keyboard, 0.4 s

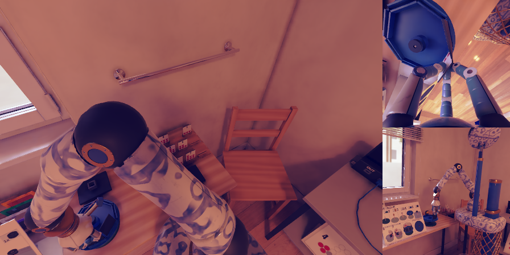R -336 680 144, -1 100 2, 49 2 -87, 0, tips 0 -8 147, 5 5 146, -5 5 145. Base. Head -29 46. Camera 1548, 0 72 69, 100 0 0

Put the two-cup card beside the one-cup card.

> f2 thumb 1 -16 11 index 17 11 15 middle -17 11 15
